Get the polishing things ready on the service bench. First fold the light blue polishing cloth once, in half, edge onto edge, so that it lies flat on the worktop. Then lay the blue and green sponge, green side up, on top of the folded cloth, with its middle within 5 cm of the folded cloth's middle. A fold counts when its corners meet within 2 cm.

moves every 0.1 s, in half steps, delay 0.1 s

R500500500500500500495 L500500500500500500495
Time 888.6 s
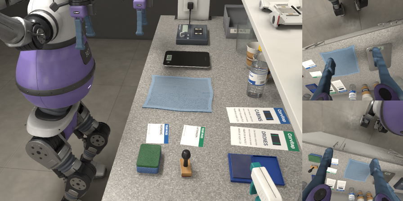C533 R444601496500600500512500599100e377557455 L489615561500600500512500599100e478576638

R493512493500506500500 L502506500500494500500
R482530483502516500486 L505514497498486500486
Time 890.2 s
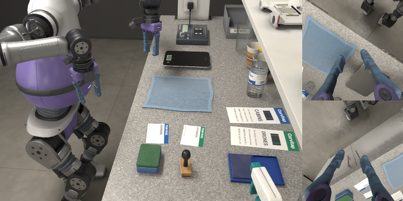C533 R450647482501599515586491551034e377598440 L499641556498599486432509572034e483590642

R582514531507534503495e608644501 L507532495495470507496
R586514534507536503500 L507536496495468507500
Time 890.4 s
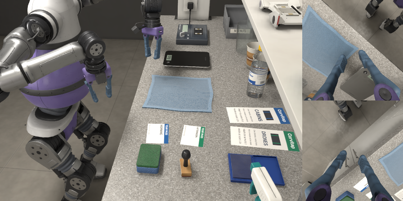C533 R459649485502598517592491539029e389615440 L500645555497599484423508564030e483592643

R598516540507540505500e614578530 L510544498493462507500
R604522543507542507500e609552536 L509546496494458509500
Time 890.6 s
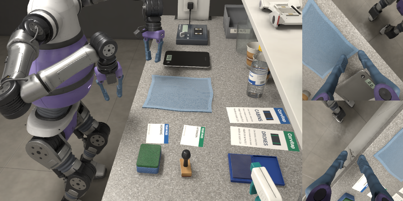C533 R469651490503598520597492524029e402625444 L501650555497598481415507552030e483594644

R607524544507542507500e599524536 L507546496494458509500
R593528539507540507500e580516535 L505542497496464509500
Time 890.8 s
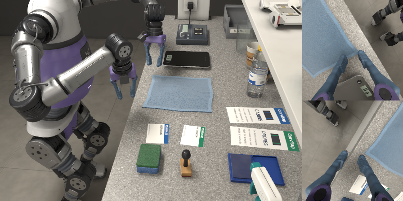C533 R481653495503597522600495508029e413628448 L502655555497598478407505537030e484597644

R576532532505534505500 L504536497496468509500
R553538522505526503500 L502530498495474507500
